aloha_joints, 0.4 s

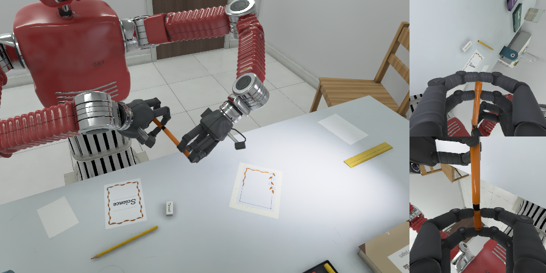R joints 96 9 -67 77 121 -80 146, 489 150 176, -44 65 -62, 1 -68 -73, 7, tips 18 -12 131, 18 11 130, -18 6 130, -18 -6 129. L joints -50 128 55 90 -21 53 -52, 607 180 136, 8 -79 -61, 49 -50 71, 0, tips 19 6 129, 18 -4 129, -18 -11 129, -18 11 129. Torso joints 240. Camera 1094 -13 675, -67 34 -66, 42 90 3
[-0.877, 2.237, 0.953, 1.566, -0.362, 0.932, -0.900, 0.00, 0.019, 0.006, 0.129, 0.018, -0.004, 0.129, -0.018, -0.011, 0.129, -0.018, 0.011, 0.129, 1.669, 0.161, -1.171, 1.347, 2.111, -1.397, 2.548, 0.06, 0.018, -0.012, 0.131, 0.018, 0.011, 0.130, -0.018, 0.006, 0.130, -0.018, -0.006, 0.129, 0.240]

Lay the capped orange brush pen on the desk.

[-0.873, 2.235, 0.952, 1.574, -0.363, 0.928, -0.896, 0.00, 0.019, -0.001, 0.123, 0.018, 0.009, 0.120, -0.018, 0.003, 0.121, -0.018, -0.002, 0.121, 1.667, 0.177, -1.169, 1.383, 2.109, -1.387, 2.573, 0.00, 0.018, -0.005, 0.126, 0.018, 0.001, 0.125, -0.018, -0.002, 0.124, -0.018, 0.002, 0.124, 0.240]
